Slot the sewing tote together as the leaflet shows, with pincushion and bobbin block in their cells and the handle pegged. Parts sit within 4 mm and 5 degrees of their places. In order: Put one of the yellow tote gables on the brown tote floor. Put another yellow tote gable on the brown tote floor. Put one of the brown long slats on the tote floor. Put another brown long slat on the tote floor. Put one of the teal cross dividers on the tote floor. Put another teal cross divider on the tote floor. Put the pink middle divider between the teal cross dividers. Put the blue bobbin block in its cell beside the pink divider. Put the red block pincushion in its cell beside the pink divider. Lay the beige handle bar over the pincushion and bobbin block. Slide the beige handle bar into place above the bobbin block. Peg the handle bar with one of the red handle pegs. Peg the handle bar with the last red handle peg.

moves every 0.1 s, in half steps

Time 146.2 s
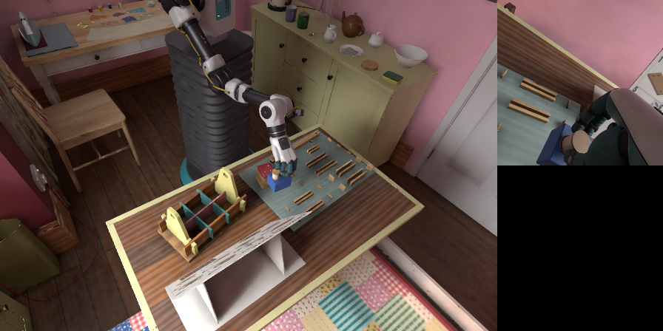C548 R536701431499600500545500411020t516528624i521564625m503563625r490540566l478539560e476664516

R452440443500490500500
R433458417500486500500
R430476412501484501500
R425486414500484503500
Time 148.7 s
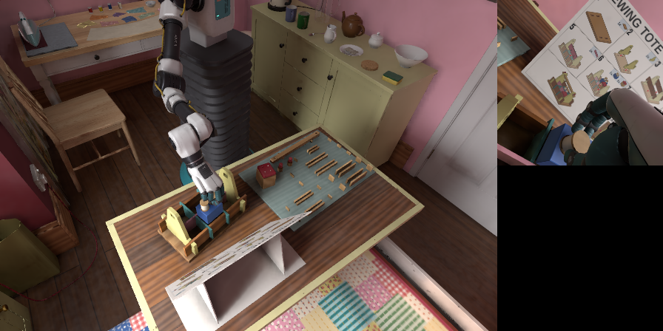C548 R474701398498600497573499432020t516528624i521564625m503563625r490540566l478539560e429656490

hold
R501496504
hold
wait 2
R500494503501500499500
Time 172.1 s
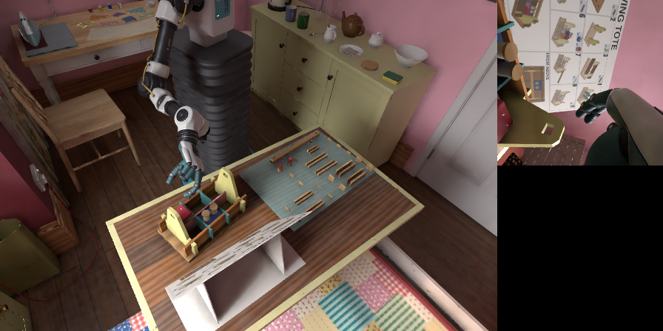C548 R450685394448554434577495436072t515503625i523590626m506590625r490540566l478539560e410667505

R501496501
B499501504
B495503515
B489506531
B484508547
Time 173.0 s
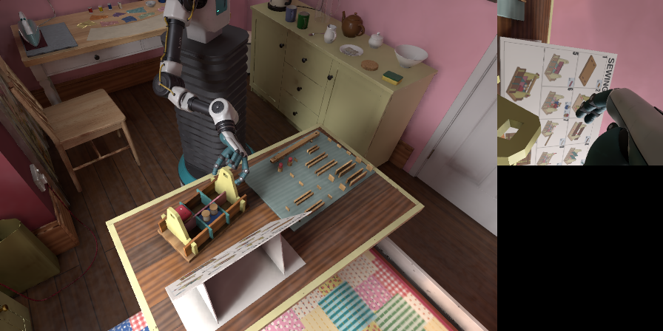C548 R490685409465554423589495455072t515503625i523590626m506590625r490540566l478539560e426667507

B478511565
B481510556
B485508543
B491505528
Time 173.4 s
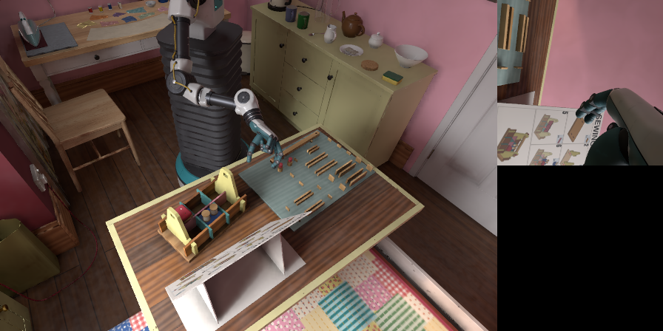C548 R516685424478554419596495471072t515503625i523590626m506590625r490540566l478539560e437667511

hold
hold
hold
hold
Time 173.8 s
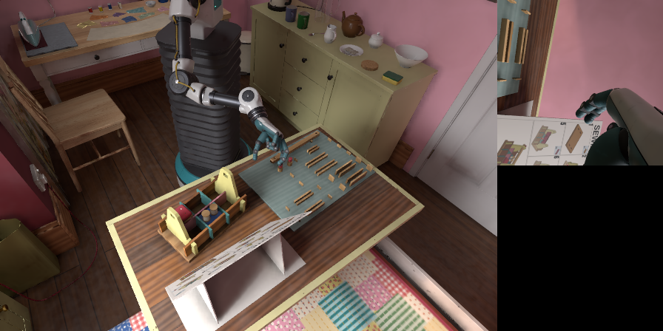C548 R520685426480554418596495473072t515503625i523590626m506590625r490540566l478539560e438667512

hold
hold
hold
hold
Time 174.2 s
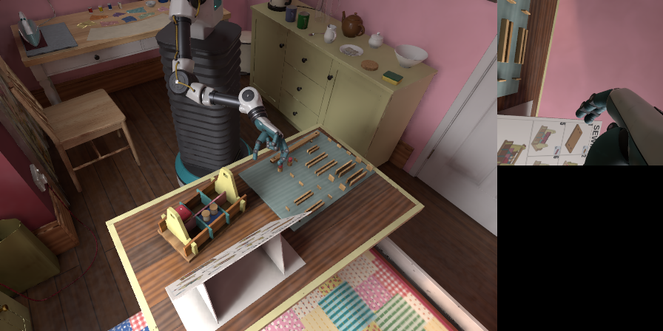C548 R519685426480554418596495473072t515503625i523590626m506590625r490540566l478539560e438667512

hold
R507508519509506495500t500505500i501496500m500493500
R512518536517510489500t500510500i501491500m500488500
R520528553524514485500t500510500i500491500m500488500
R519534559529518484500t500509500i500490500m500488500
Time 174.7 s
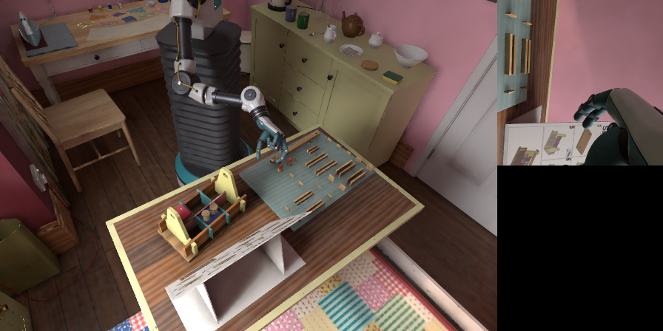C548 R521689432479563425594492467054t515512625i524582626m506579626r490540566l478539560e441670515

R521540563532520481500t500509500i500489500m500495500
R521540563532520481500t500509500i500493500m500495500
R521538560532518481500t500502499i500496499m500497499
R521540563533518483500t501516496i499489497m500489497r500500498l500500498
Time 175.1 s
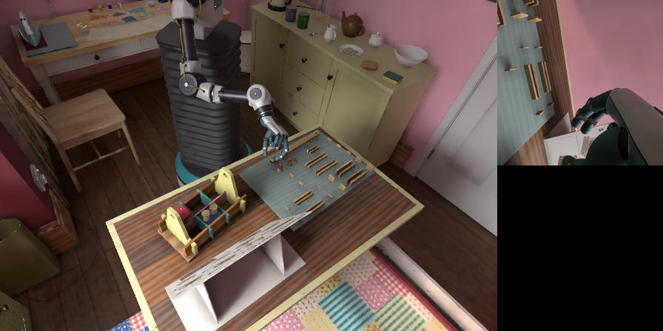C548 R526698445479580443588489453036t515521625i524572626m506571625r490540566l478539560e446674521

R521540563533520483500t500506499i500495499m500497499r499500500l501500500
R519540561532520481500t501516496i499492498m500494498r500501498l501500498
R518540560532518481500t499494502i500505502m500505502r500500501l500500501
R518540560532518481500i500505501l500500501
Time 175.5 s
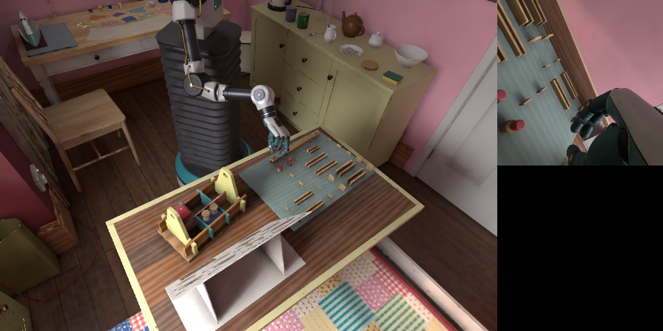C548 R530707457484592465579491439017t516533622i523564624m506565624r490540564l479539558e449677527

R519540561533518483500r500500502
R518540560530518483500
R518538557529518484500
R515536551527516485500
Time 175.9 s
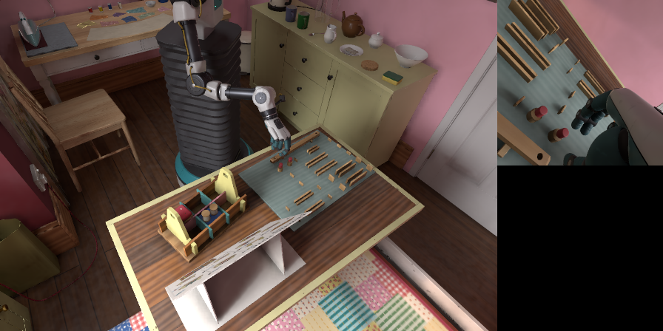C548 R534716470493599487570496429031t514524625i523569625m506570626r490540566l479539560e451680532

R512528541522512488500
R508522531517510489500
R504510519
hold
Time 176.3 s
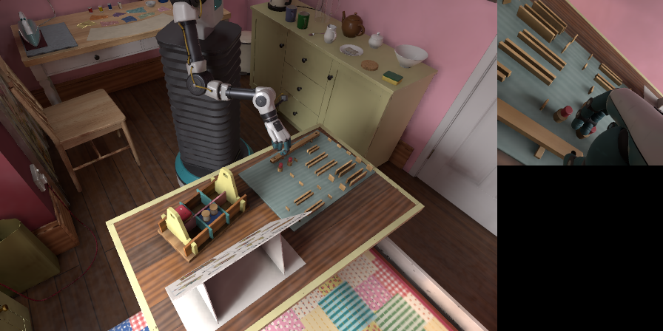C548 R536721477500600500564500423031t514524625i523569625m506570626r490540566l479539560e451681535

hold
R500496503500500500500
hold
R501510501
R501534499
R501552499
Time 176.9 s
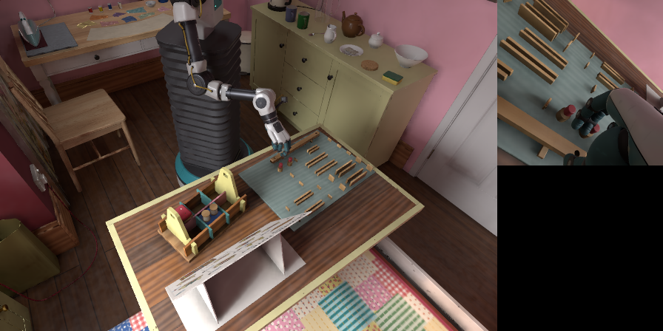C548 R537724477500600500564500423031t514524625i523569625m506570626r490540566l479539560e451681535

R500550500
R500534503
hold
hold
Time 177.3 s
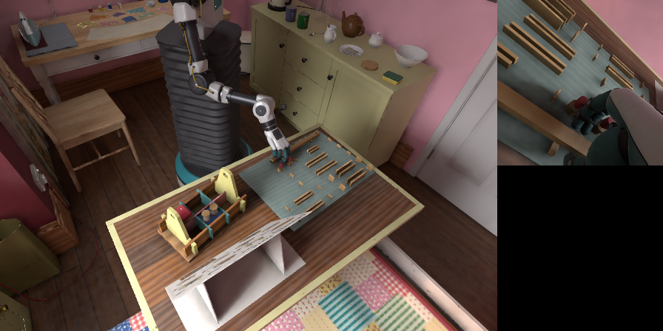C548 R537732477500600500564500423031t514524625i523569625m506570626r490540566l479539560e452681537

R499496501
hold
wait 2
Rt502517499i498492500m497491501
Rt503519498m498490500
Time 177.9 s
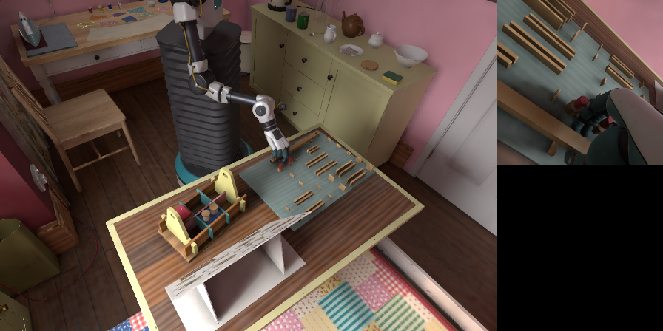C548 R537732476500600500564500423019t516532625i522565625m504565627r490540566l479539560e452681537

Ri499491500m499488499
Rt502516497i499491500m500487497
Rt502523494i500490499m500487496
Ri499487497m500489496
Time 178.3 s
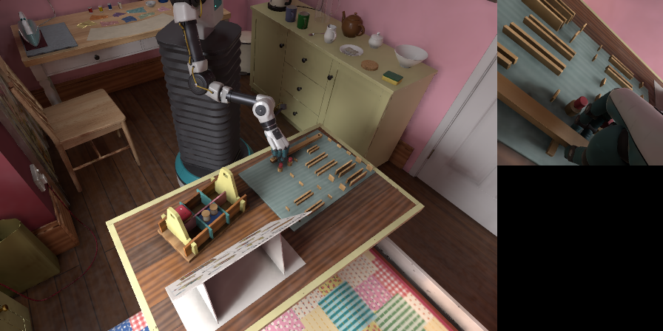C548 R537732476500600500564500423015t517533626i522563627m503562628r490540566l479539560e452681537

hold
Rt501523493i499487496
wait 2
R499470501501500499500
R499436501503500497500
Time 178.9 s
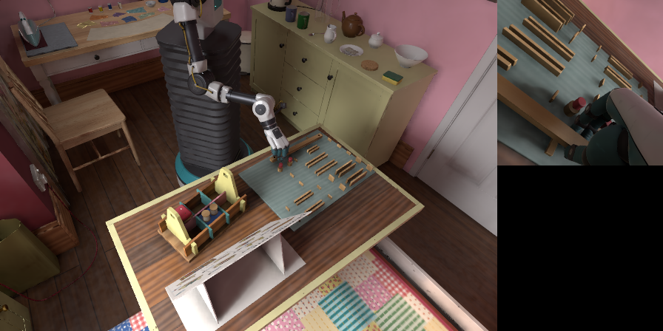C548 R537729476501600501564500423015t517533627i522563627m503562628r490540566l479539560e452681536

R500402500502500496500
R501386501503500497500
R500378500503500497500
R501378501504500496500
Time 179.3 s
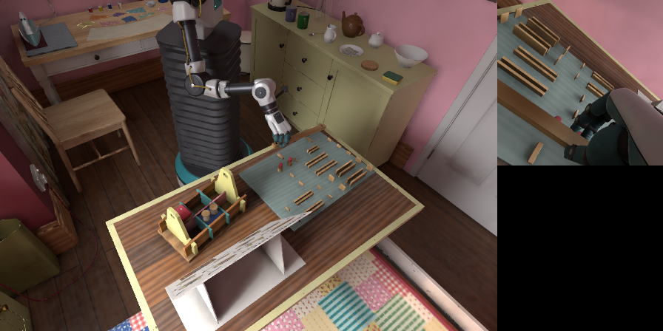C548 R537707476503600502564500423015t517533627i522563627m503562627r490540566l479539560e450679530

R500380503504500496500
R500384503504500496500
R499396501
R500416500503500497500
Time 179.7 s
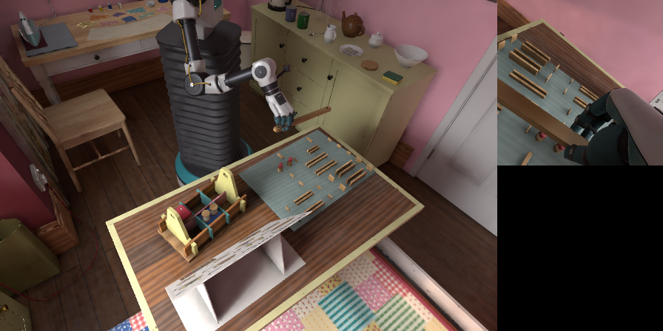C548 R537686476505600504564500423015t517533627i522563627m503562627r490540566l479539560e451674522

R500448500
hold
hold
hold
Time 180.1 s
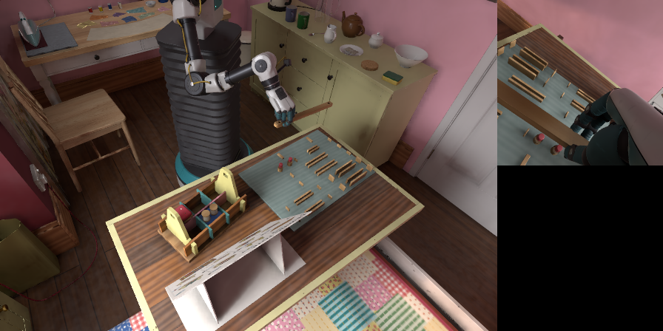C548 R537682476506600505564500423015t517533627i522563627m503562627r490540566l479539560e452672519

hold
hold
R501498504
hold
hold
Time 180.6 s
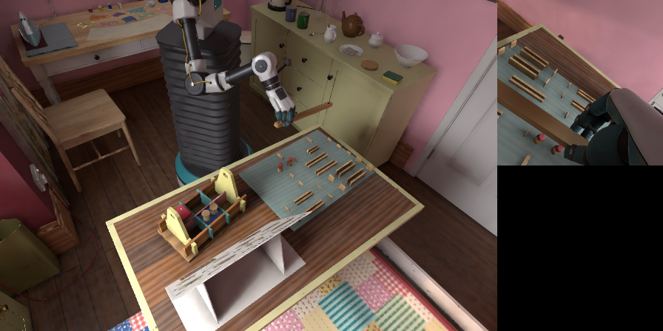C548 R537682476506600505564500423015t517533627i522563627m503562627r490540566l479539560e452672519

hold
hold
B499498499
B498494498
B497490497
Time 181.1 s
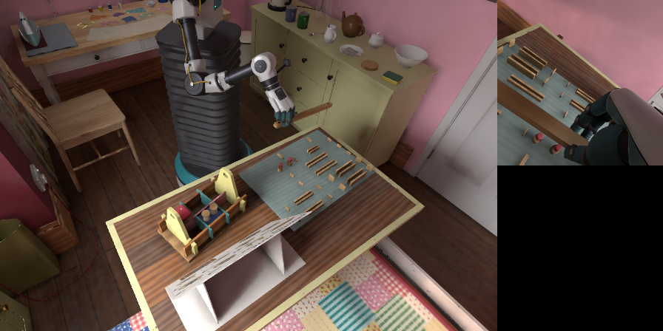C548 R536682476506600505564500423015t517533627i522563627m503562627r490540566l479539560e451672518

B496486496
B495482495
B494478494
B493475492
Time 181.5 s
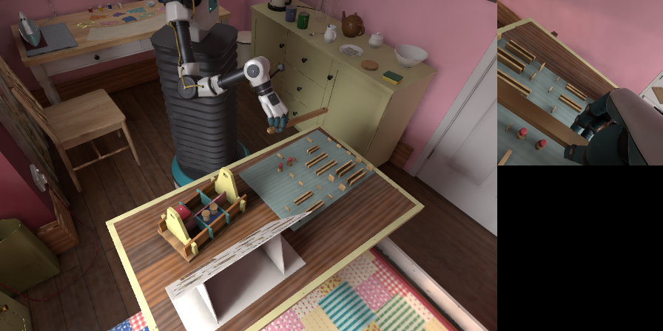C548 R529682466506600505563500422015t517533627i522563627m503562627r490540566l479539560e446672512

B491472491
B490468490
B489465489
B489462488
